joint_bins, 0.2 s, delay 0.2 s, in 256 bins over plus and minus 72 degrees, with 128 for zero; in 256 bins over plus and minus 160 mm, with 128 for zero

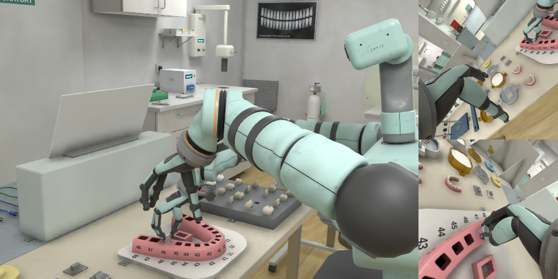R joints 96 24 -83 79 82 -58 60, 550 110 63, -2 2 -100, 75 66 0, 7, tips 10 30 103, 20 51 105, 5 49 104. L joints 99 131 -68 137 124 -77 56, 348 371 267, 0 0 -100, -100 0 0, 81, tips 13 10 103, 18 -89 104, 3 -90 105. Torso joints 219. Base. Camera -63 947 556, 50 -84 -23, -86 -52 2

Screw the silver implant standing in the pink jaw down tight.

134 115 124 115 144 100 175 0 126 121 131 129 131 129 128 131 130 128 128 128 128 128 128 128 255 128 128 128 128 128 128 128 128 128 128 128 128 128
